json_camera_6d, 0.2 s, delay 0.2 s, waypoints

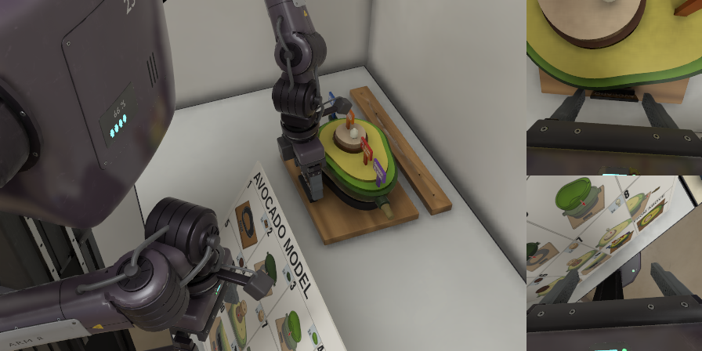R -65 211 858, 13 71 69, -31 69 -66, 110. L 88 2 1248, 15 67 73, 31 67 -68, 87. Base. Camera 955, -5 -70 -71
{"right": {"position": [-0.065, 0.211, 0.858], "rotation": [0.943, 0.129, -0.308, -0.309, 0.689, -0.656], "gripper": 0.110}, "left": {"position": [0.088, 0.002, 1.248], "rotation": [0.940, -0.326, 0.104, 0.307, 0.669, -0.676], "gripper": 0.087}, "base": [0.000, 0.000, 0.000]}

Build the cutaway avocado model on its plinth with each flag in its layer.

{"right": {"position": [-0.065, 0.212, 0.858], "rotation": [0.943, 0.129, -0.308, -0.309, 0.689, -0.656], "gripper": 0.110}, "left": {"position": [0.071, -0.015, 1.226], "rotation": [0.943, -0.317, 0.103, 0.299, 0.670, -0.679], "gripper": 0.110}, "base": [0.000, -0.001, 0.000]}
